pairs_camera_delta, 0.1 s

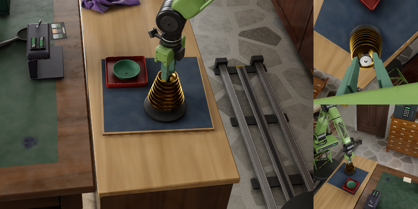R 37 -96 1715, -5 69 72, 53 -59 61, 32. Camera 1332, 5 -69 -72

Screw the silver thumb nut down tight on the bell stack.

position x=+0 y=+0 z=+0 grip=-11
